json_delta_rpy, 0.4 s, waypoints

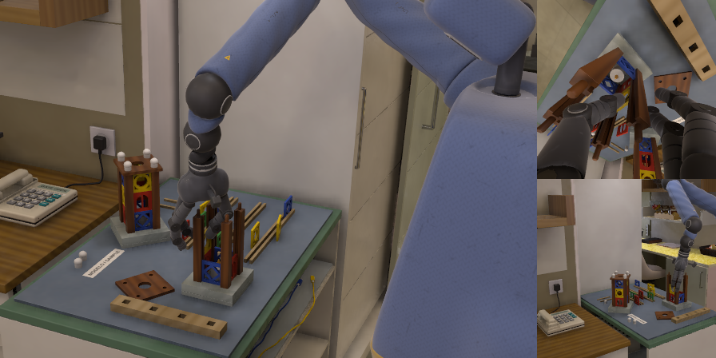R 676 -12 156, 13 -19 -97, 55 83 -9, 30, tips 0 -14 177, 15 57 178, -15 21 178. Base. Camera -287 1128 930, 53 -75 -39, -81 -58 4

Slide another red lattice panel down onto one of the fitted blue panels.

{"arm": {"position": {"x": 2.0, "y": -4.7, "z": 90.8}, "thumb": {"thumb_x": 0.0, "thumb_y": 0.1, "thumb_z": 0.0}, "index": {"index_x": 0.0, "index_y": 0.1, "index_z": -0.1}, "middle": {"middle_x": 0.0, "middle_y": -0.1, "middle_z": 0.1}}}
